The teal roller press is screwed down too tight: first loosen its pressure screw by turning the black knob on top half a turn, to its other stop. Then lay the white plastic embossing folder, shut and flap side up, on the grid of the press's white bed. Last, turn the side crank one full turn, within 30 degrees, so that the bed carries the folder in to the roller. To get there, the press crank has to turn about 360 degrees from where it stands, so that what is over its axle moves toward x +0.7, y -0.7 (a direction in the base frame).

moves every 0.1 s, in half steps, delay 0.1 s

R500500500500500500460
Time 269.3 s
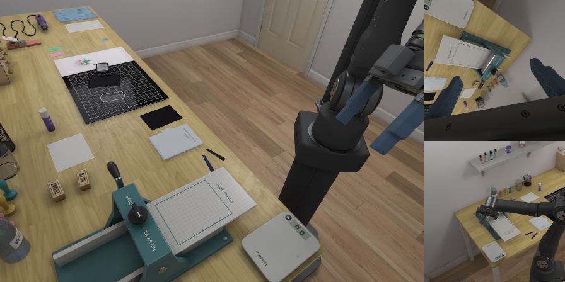C544 R558564323453584473493466406110

R491504500498502499460
R479508500497504496460
R457518499497510494500
R431528496494514490460
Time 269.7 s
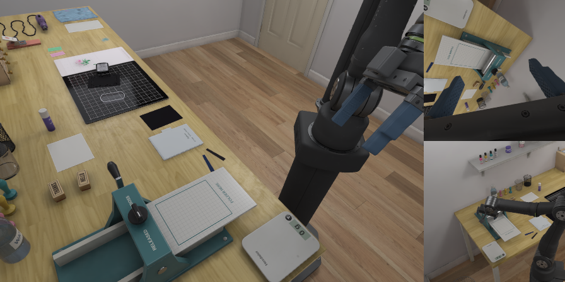C544 R556565323454584472491465407095

R413534496493516487460
R403538497493518487474
R399540497493520487500
R399540497493520487500
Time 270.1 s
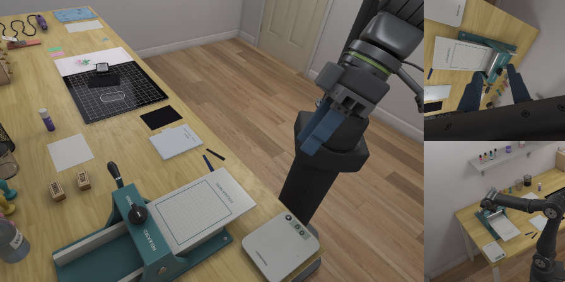C544 R538572322458587474477462411039

R399540497493520487500
R403538497493520487500
R403540497493520487500
R405540498494520485500
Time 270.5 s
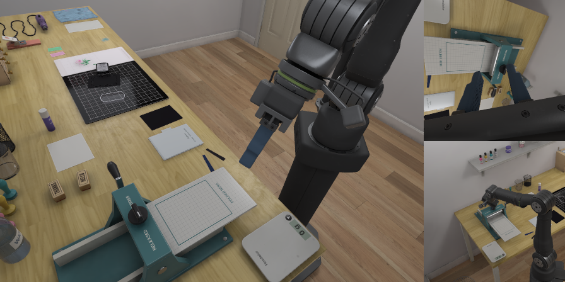C544 R517580322464590475460461417039

R407542499496520486500
R410542498499522486500
R414546499500522484500
R414548499501522482500
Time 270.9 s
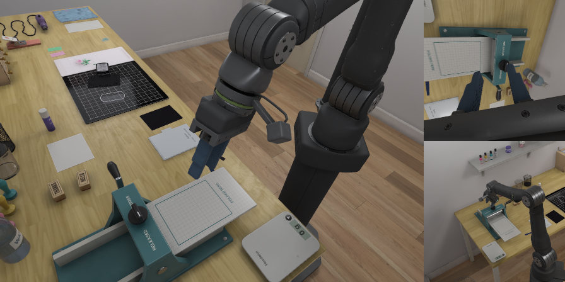C544 R497589321470593478444465425039

R420548500503522481500
R423552499507522479500
R427558501510522478500
R435560503515520476500
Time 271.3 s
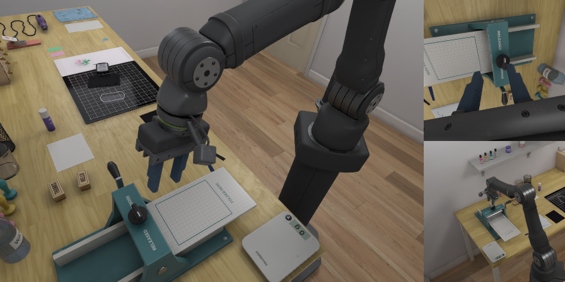C544 R481600321482597485428477434039

R443558503517516477500
R449554502516514479500
R462540502511510483500
R477526501508506489500
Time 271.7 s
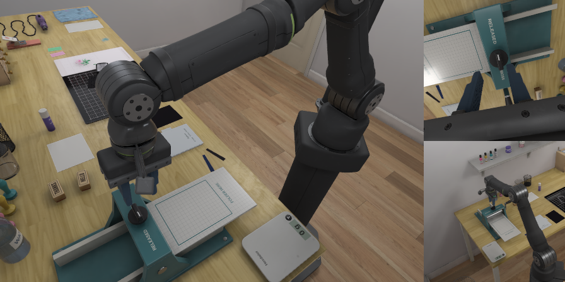C544 R470611322496600498419496442039

R488512500
hold
hold
hold
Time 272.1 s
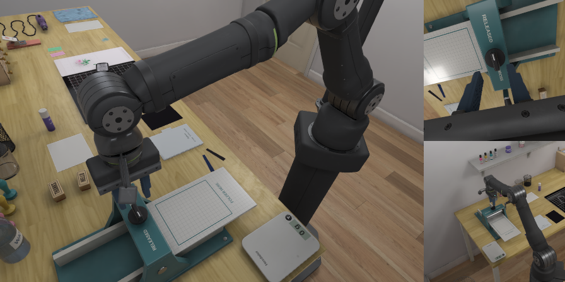C544 R467614322500600500418500443039

R501516498500500500492
R501532498
R500546500
R500546500
R500538500
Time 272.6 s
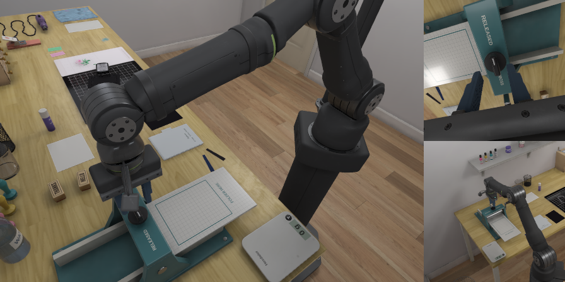C544 R467619322500600500418500443039

R500524500
R500512500
hold
hold
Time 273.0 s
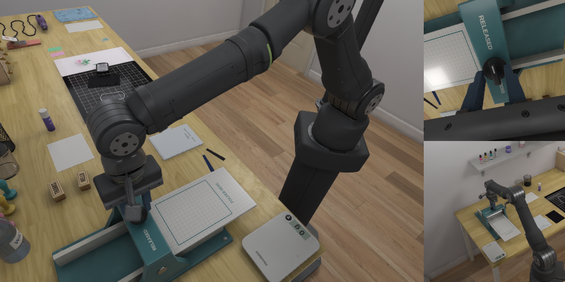C544 R467625322500600500418500443031

R500500500500500500468
hold
hold
hold
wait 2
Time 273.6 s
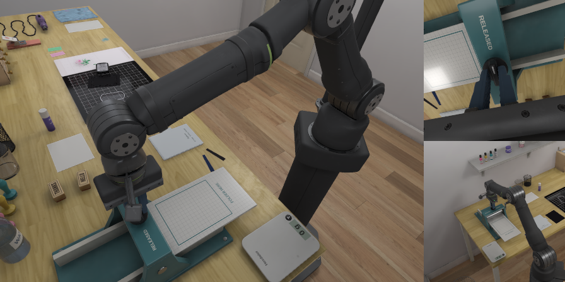C544 R467625322499600500418500443010

hold
hold
R504500502501514498500
R504500502501532498500
R504500502500556500500
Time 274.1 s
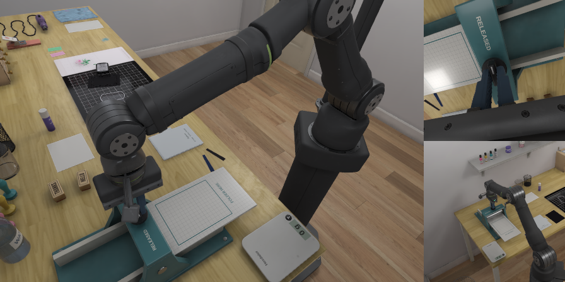C544 R467625322500600500414500448010

R504500502500578500500
R504500502500594500500
R504500502500602500500
R504500502500608500500
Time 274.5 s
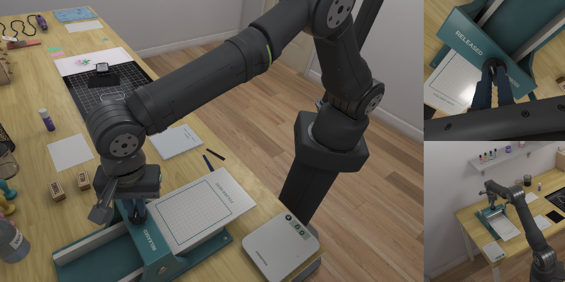C544 R467625322500600500400500501010

R504500502500610500500
R504500502500606500500
R504500502498608499500
R504500502498610499500
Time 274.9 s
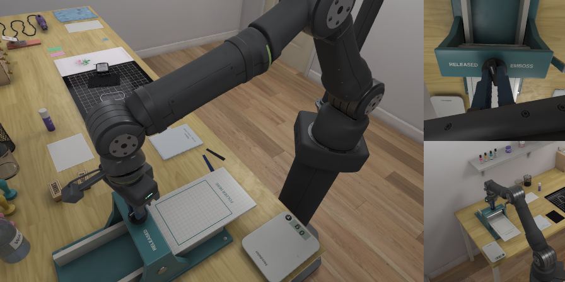C544 R467625322500600500429500570010

R504500502498608499500
R504500502500606500500
R504500502500606500500
R504500502500606500500
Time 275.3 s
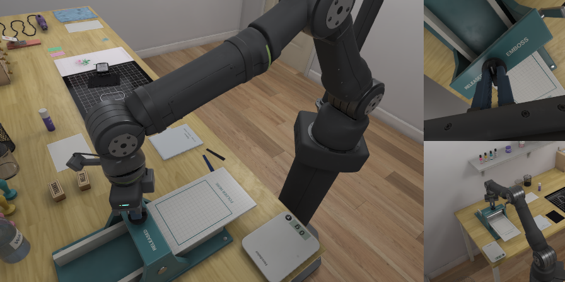C544 R467625322500600500496500600010

R504500502500606500500
R504500502500596500500
R504500502500584500500
R504500502500564500500
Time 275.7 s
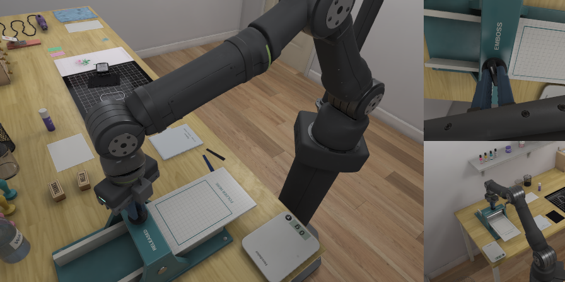C544 R467625322500600500561500579010

R504500502500548500500
R504500502500530500500
R504500502500520500500
hold
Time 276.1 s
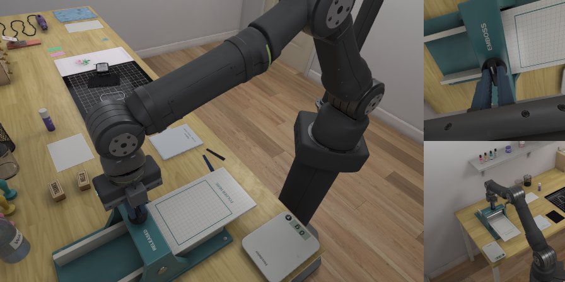C544 R467625322500600500582500558010

hold
hold
R500500500500500500500
hold
hold
hold
R500500500500500500517
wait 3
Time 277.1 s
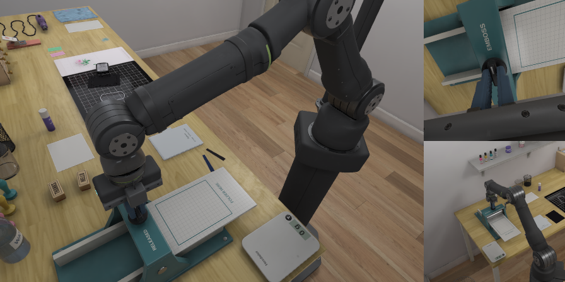C544 R467625322500600500582500557017

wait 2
R502496501
R502488501500504500500
R502472505
R499454513499502502500
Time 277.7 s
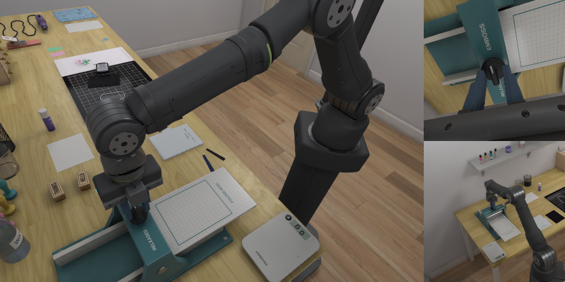C544 R467624322500600500583500556027

R494450531494500506500
R488476564492500511500
R482504591490500515500
R483518602489500517500
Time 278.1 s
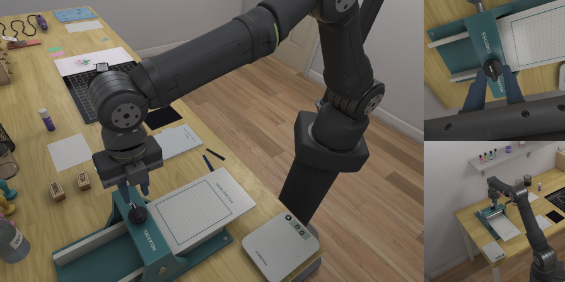C544 R466617329496600497583505555027

R483520602488498518500
R483524602488498518500
R483528598490500518472
R484534596492500514500
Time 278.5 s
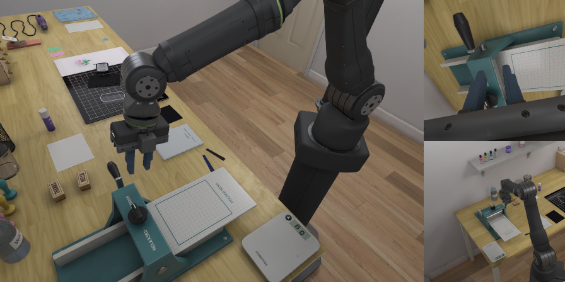C544 R462621350483598488581521555027

R485540594493500512500
R486548593492500511500
R487554591492500510500
R489558587495500509500
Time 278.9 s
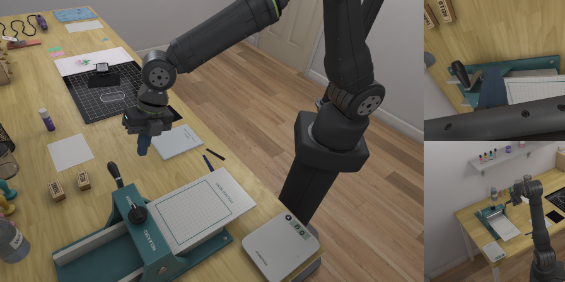C544 R459629369474595482579531553000

R488562585496500507500
R489562583496500507500
R489564583496500507500
R490564581497500505500
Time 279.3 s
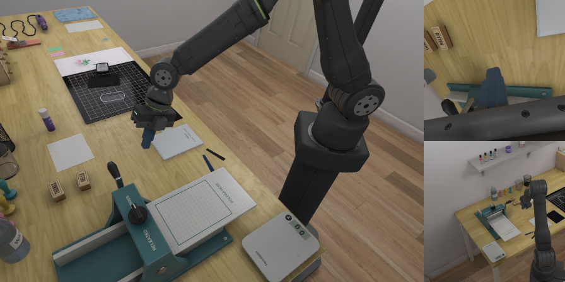C544 R457641387469593478577538552000

R490564577497500505500
R490562563497500505500
R493558546
R494550524
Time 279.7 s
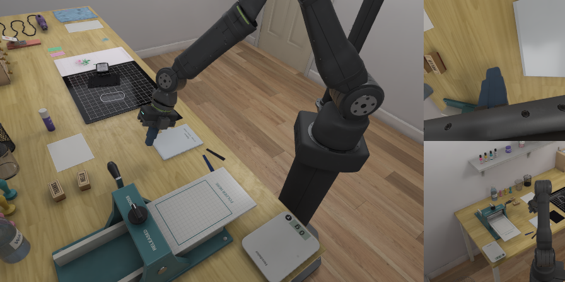C544 R455655403465591476575542551000

R496542511
R498526504
R498514504
hold
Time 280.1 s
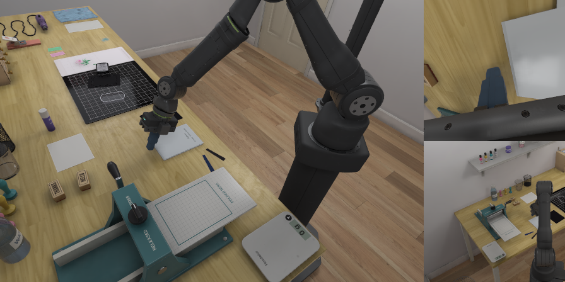C544 R454663406465591476575542551000

R500502500
hold
hold
R501508503
R502514505500498500500
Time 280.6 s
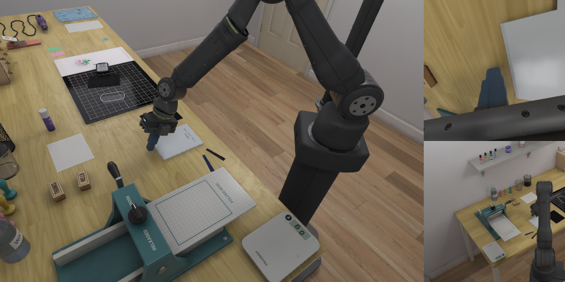C544 R454664406465591476575542551000

R503514506
R504506505
R511502506
R516500509
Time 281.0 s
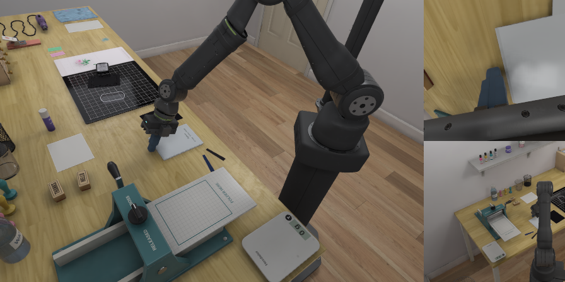C544 R454666408465591476574542552000

R527500517
R538502526
R548502533
R552500538
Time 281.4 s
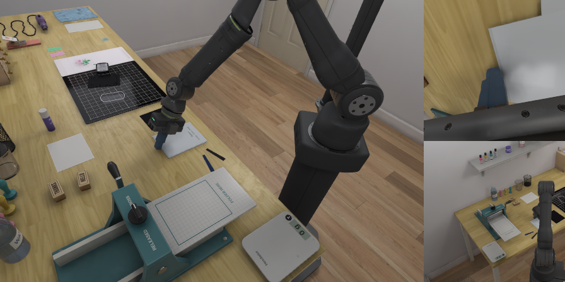C544 R461667412465590476574543552000

R554500539500500500500
R556500540
R551500535
R546502532
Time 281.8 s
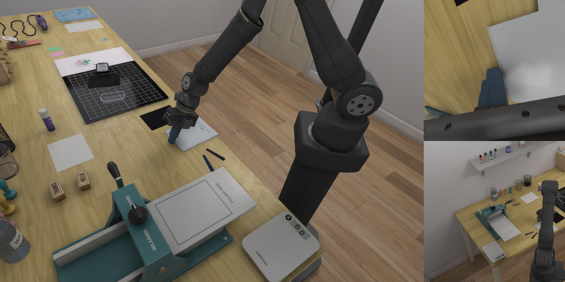C544 R472666419465590475574543552000

R533502523
R522500514
hold
hold
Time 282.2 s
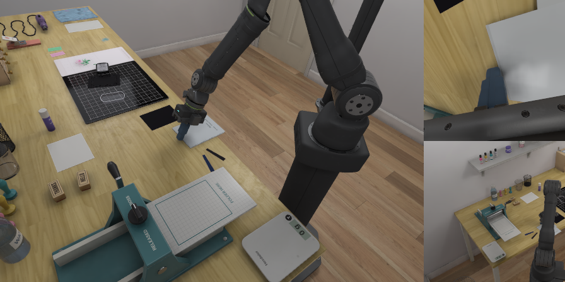C544 R478666424465590475574543552000

R500502500
hold
R500498500
R498486499496498503500
R500472500492496507500
R509462509486494513500
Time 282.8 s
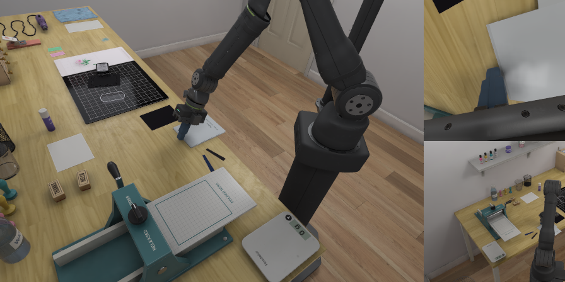C544 R478665424465590475574543552000

R520460518480492519500
R533470532476490523500
R540482540472490526500
R544488545472490526500
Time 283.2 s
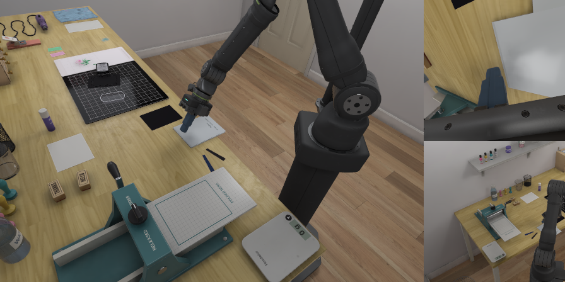C544 R482658427456581462565558549000

R547490544474488527500
R547492544474488527500
R547496544474488527500
R548498545472488526500
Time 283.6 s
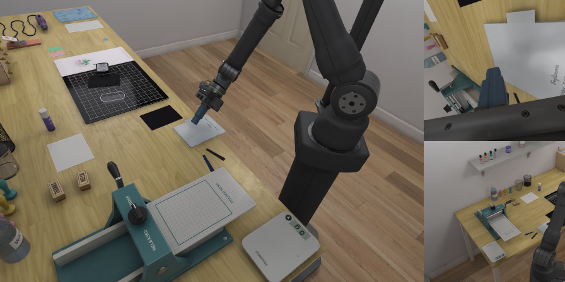C544 R491656436446563444548578540000

R548500542473488524500
R547502544473488524500
R547504544475488525500
R548508545473488524500
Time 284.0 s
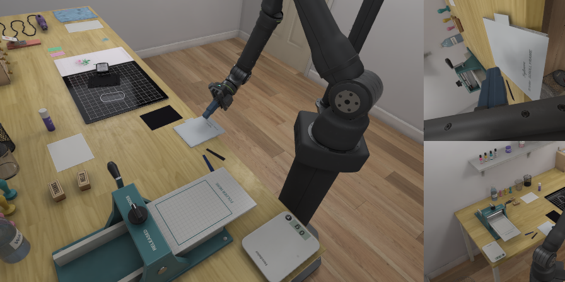C544 R501656445442540429530591527000

R546510541473490524528
R541518538475490525500
R538528535475490525500
R521538520480492519500
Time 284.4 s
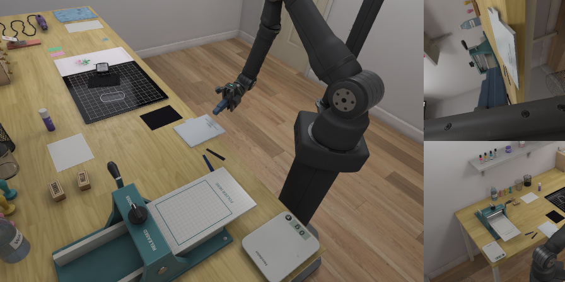C544 R511658454442515420511599511000

R506542506487494511500
R498536499492496507500
R498522499
R498510499499500502500
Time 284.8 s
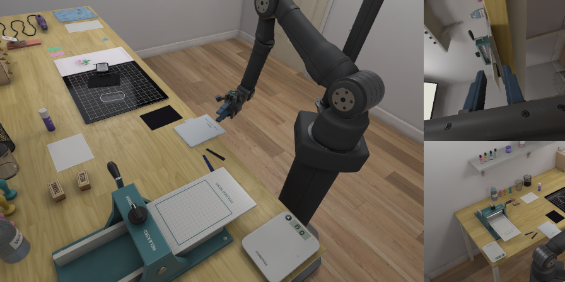C544 R513665457446501416501600500028

hold
R500500500
hold
R499500497
R493500487
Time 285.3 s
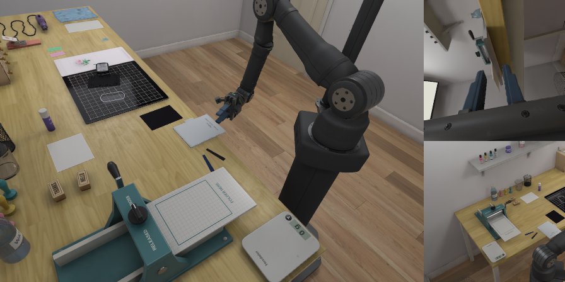C544 R513667457446500416500600500028

R487500474
R479502463
R476500460500502500500
R480500466
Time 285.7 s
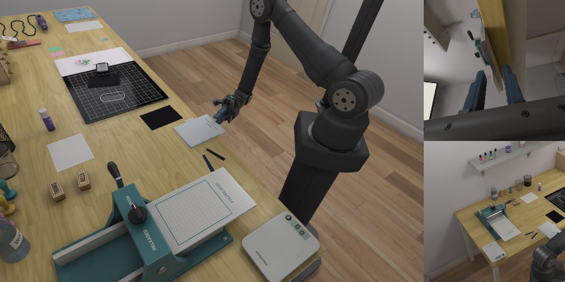C544 R510667451446500416500600500028

R486500479
R492500489
R497500496
hold
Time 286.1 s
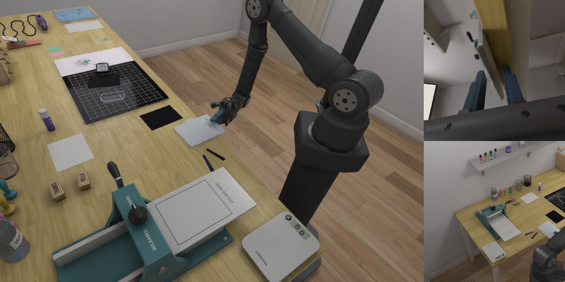C544 R508667447445500417500600500028

R500500500500500500478
hold
hold
hold
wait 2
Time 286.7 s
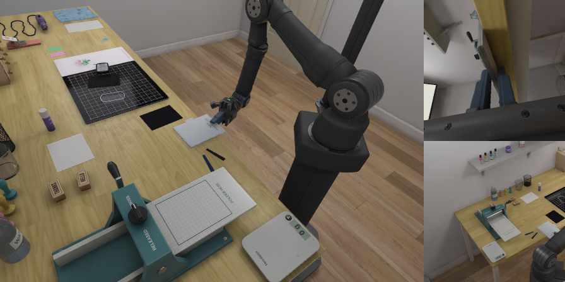C544 R508667447445500417500600500004

hold
hold
R500488500
R500474500501500498500
R500450500
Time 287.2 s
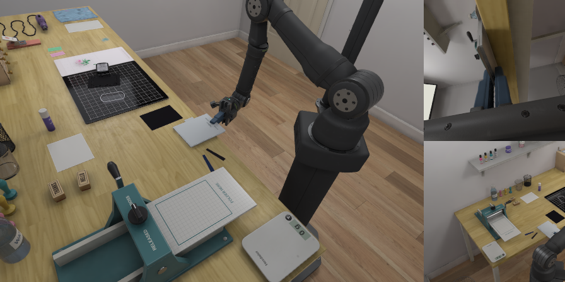C544 R508665447445500417500600500005

R498430499501500498500
R498416492501500498500
R494416481502500496500
R487422457503500495500
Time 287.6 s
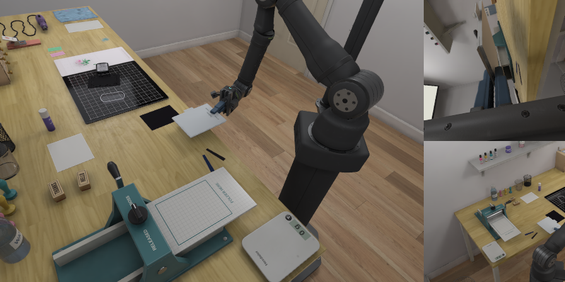C544 R507651446445503417502600502005

R479434434504500493500
R475450413504500493500
R472462405506500494500
R472468400507502492500
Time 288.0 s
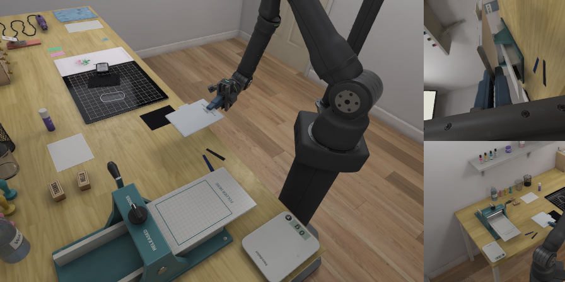C544 R503639431445508417507600505005

R472470398507502492500
R473470399505500491500
R475472400504500493500
R483476397506500494500
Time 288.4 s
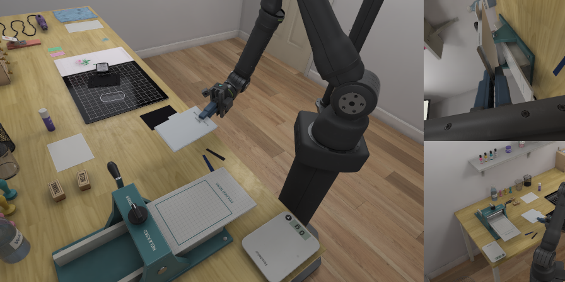C544 R497632410445515418514599509005

R490480394506502494500
R499484394505502491500
R505488391505500491500
R514494396506500494500
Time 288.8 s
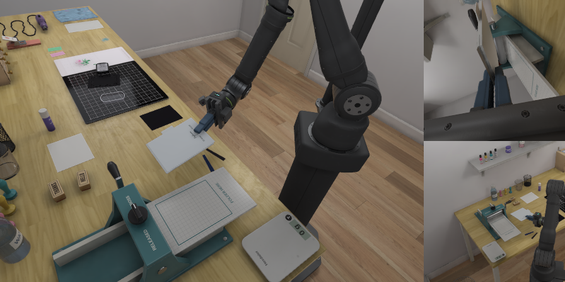C544 R495629388445522419519597513005

R524500394505500496500
R532504396503500495500
R535506398503500495500
R538510398503500495500
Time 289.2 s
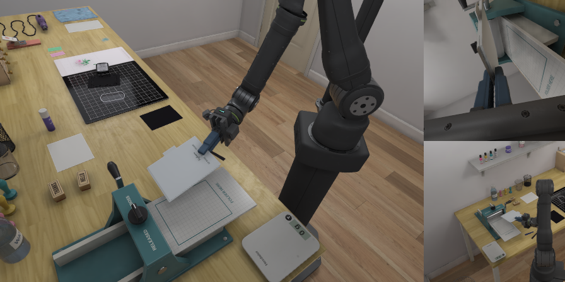C544 R500629367446527420524596516005

R537514408503500495500
R526522432502500496500
R514528462
R506526485
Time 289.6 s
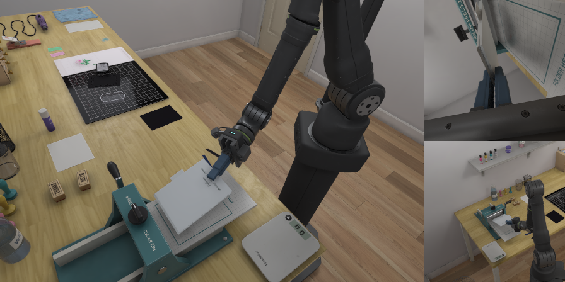C544 R506632350447530421526595518005

R502518496500500500500
R500508500
R500504500
hold
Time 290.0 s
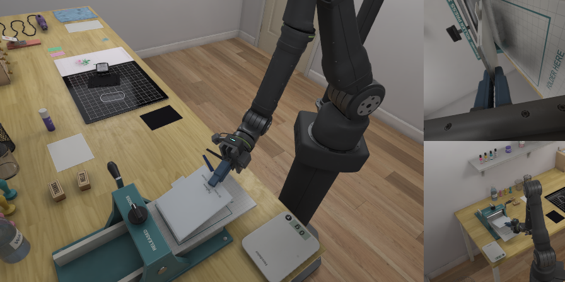C544 R507636349447530421527595518005

hold
R500508500
R500516500
R500520500
R500516500500500500533
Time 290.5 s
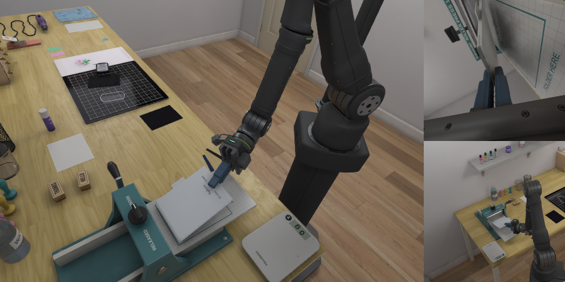C544 R507638349447530421527595519005

hold
R500502500
hold
hold
hold
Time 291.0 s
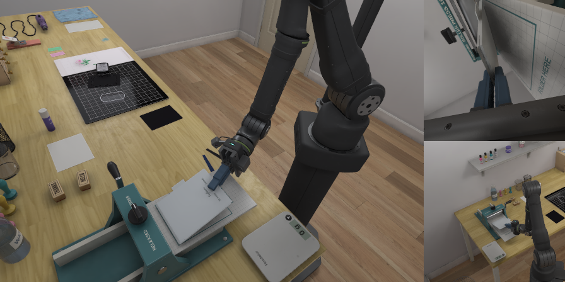C544 R507640349447531421527595519005

hold
hold
hold
hold
